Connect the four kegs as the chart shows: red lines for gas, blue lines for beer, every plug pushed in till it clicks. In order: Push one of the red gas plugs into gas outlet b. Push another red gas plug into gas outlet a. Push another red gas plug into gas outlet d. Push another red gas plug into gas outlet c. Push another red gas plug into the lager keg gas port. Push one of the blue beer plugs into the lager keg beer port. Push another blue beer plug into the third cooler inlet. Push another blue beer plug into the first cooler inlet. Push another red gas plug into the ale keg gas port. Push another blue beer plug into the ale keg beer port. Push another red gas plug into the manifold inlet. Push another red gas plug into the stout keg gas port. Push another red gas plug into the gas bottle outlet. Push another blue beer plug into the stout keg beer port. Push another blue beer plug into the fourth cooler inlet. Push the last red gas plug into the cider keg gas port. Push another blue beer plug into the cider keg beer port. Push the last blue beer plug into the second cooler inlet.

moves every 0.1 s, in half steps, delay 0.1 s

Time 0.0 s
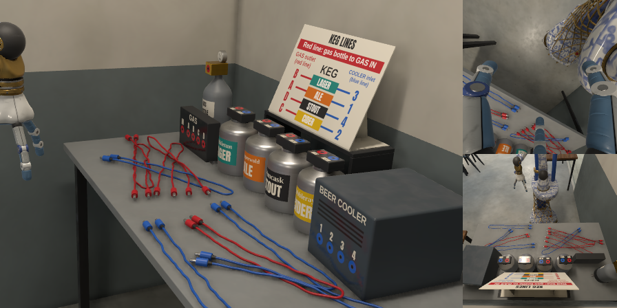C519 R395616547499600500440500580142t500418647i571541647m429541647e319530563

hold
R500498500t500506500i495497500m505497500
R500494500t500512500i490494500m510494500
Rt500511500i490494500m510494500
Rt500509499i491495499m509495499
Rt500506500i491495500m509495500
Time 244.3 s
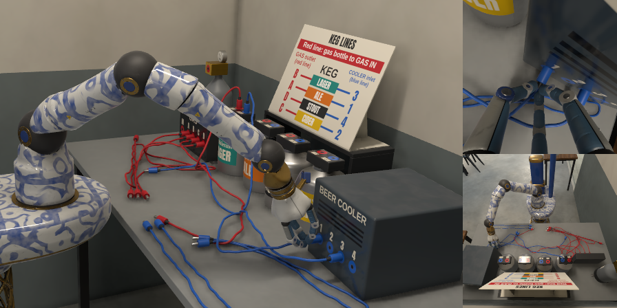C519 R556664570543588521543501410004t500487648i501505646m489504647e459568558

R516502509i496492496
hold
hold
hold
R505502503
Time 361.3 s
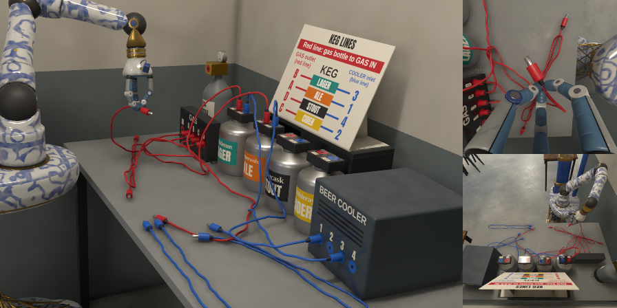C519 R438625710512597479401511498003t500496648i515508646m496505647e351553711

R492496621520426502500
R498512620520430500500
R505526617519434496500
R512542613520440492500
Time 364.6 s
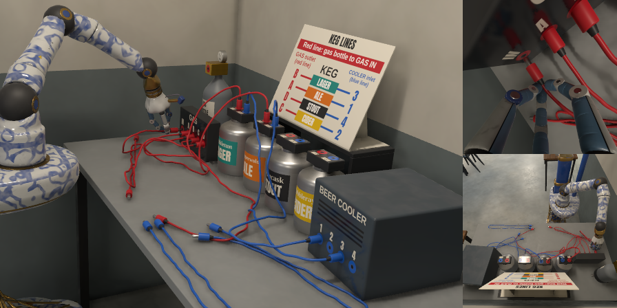C519 R452664773525592530442539428004t500496648i516509646m496506647e373566722

R511500504500500498500
R509498504
R507498504t500509496i495496498m506492496
Rt500509495i493495497m507492495
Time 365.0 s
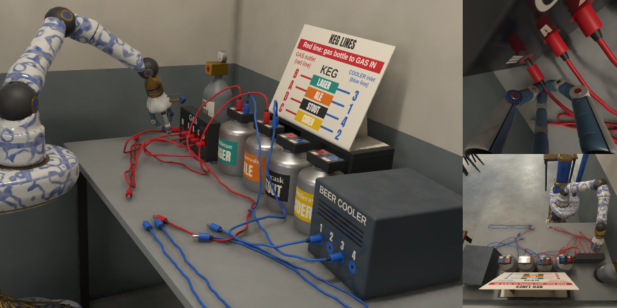C519 R453664774525592530442539428004t500496648i515510646m496507647e374567723

Rt500510495m509491494
Rt500510494i492493496m510490493
Rt500511494i491492495m511489492
Rt500512493i489492494m512488491
R502500500
R495498497
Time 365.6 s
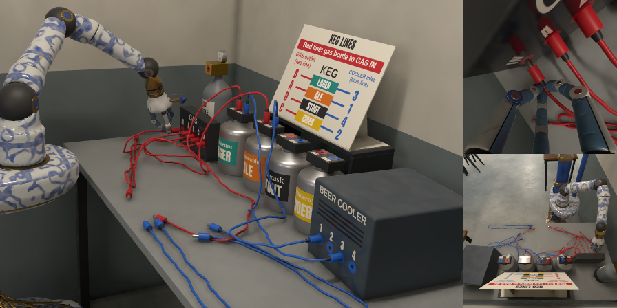C519 R454664774525592529442539429003t500497648i514511646m496507647e374567723

R489498494503500496500t500508496i494494497m507491495
R491498494t500509495i493494497m508491494
hold
R500498500t500508496i496496498m505493496
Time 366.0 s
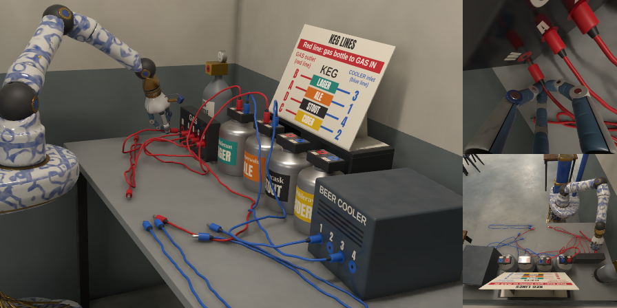C519 R452664773527591531442541429003t500497648i515510646m496507647e373565722

hold
hold
hold
hold
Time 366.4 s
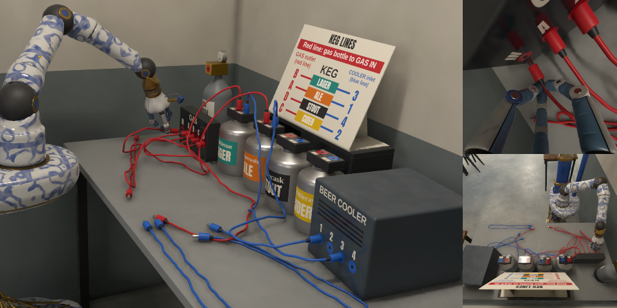C519 R452663773527591531443541429004t500496648i515509646m496507647e372565722

hold
Ri495497498
hold
R498500500500500498500
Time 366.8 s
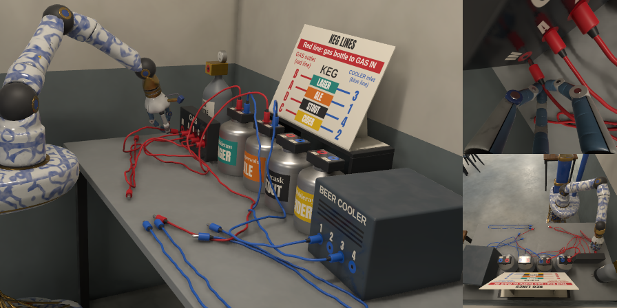C519 R452663773527591531443541429004t500496648i515509646m496507647e372565722

R495500497503500495500
R493500496506502489500
R493500496510504482500
R493502496513506478500
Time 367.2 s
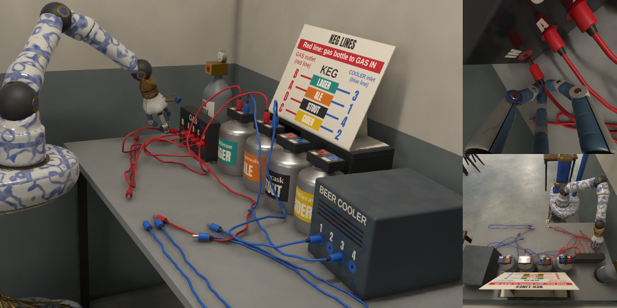C519 R451663773530589533444545430004t500496648i516509646m496507647e371564721

R495502497509504484500
R501500496504502491500
hold
R500500500500502498500
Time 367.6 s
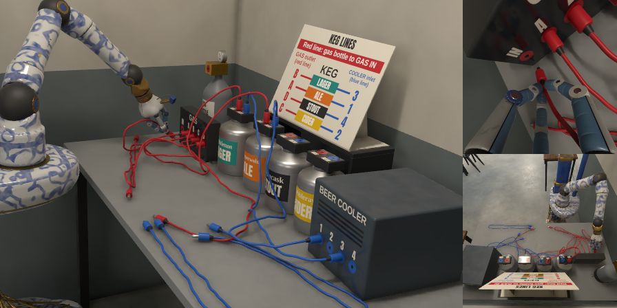C519 R451664773542583537448555435003t500497648i515508646m496507647e371559718

hold
R500500500500500500500
hold
hold
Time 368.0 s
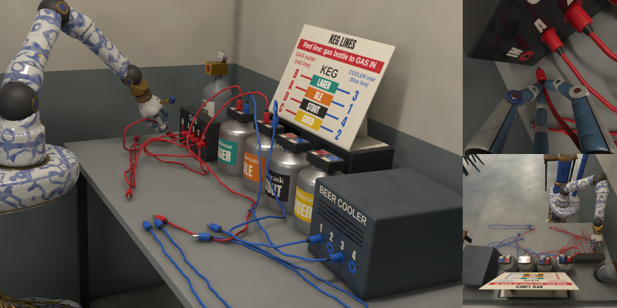C519 R451664773542583537448555435003t500497648i515508646m496507647e371559718

hold
hold
hold
hold
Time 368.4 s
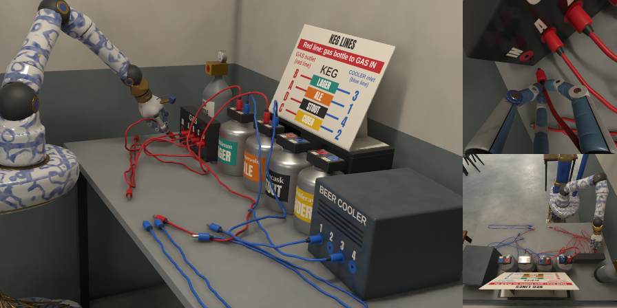C519 R451664773542583537448555435003t500497648i515508646m496507647e371559718

hold
hold
hold
hold
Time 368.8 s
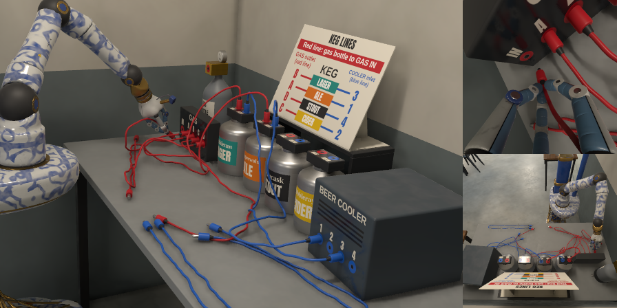C519 R451664773542583537448555435003t500497648i515508646m496507647e371559718

hold
hold
hold
hold
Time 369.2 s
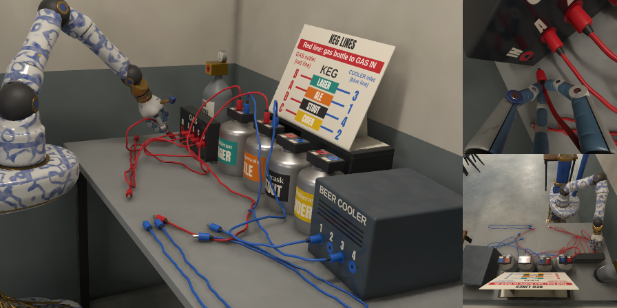C519 R451664773542583537448555435003t500497648i515508646m496507647e371559718

hold
hold
hold
hold
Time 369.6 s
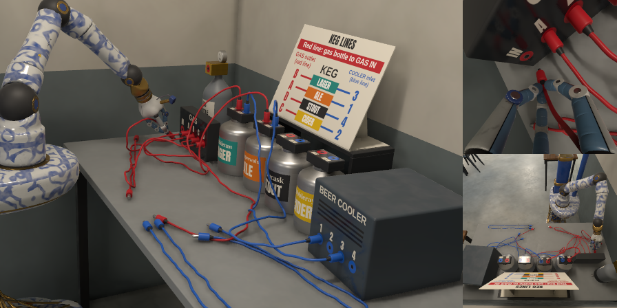C519 R451664773542583537448555435003t500497648i515508646m496507647e371559718

hold
hold
hold
hold
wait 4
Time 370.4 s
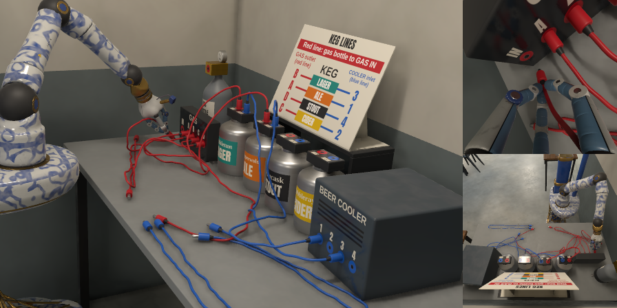C519 R451664773542583537448555435003t500497648i515508646m496507647e371559718

hold
hold
hold
hold
hold
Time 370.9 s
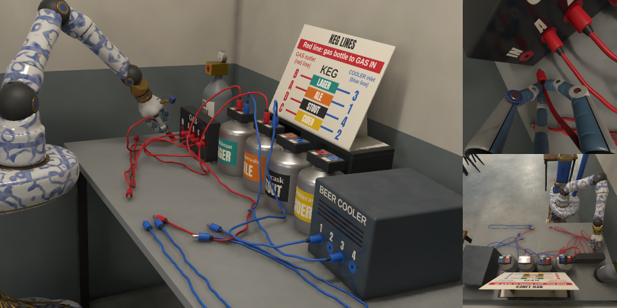C519 R451664773542583537448555435003t500497648i515508646m496507647e371559718

hold
hold
hold
hold
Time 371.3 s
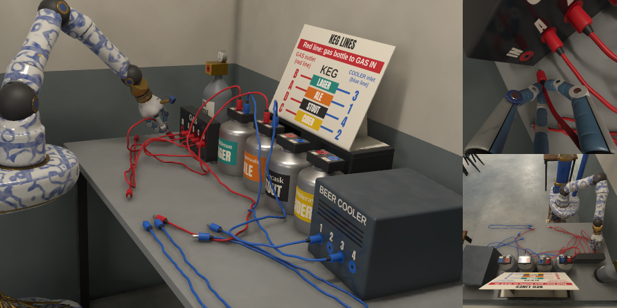C519 R451664773542583537448555435003t500497648i515508646m496507647e371559718

hold
hold
hold
hold
